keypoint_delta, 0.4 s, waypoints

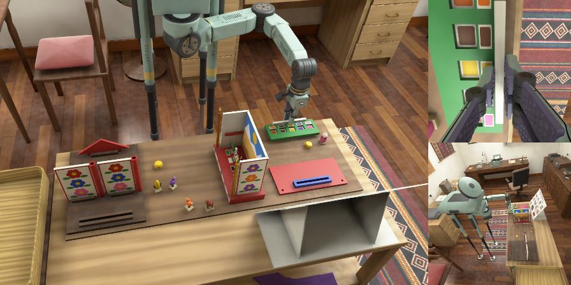R 347 990 1049, 1 100 1, -23 0 97, 9. Base. Camera 1782, 3 74 68, 100 -5 0

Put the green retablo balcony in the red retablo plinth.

R443394444507500514495500487 B500500500
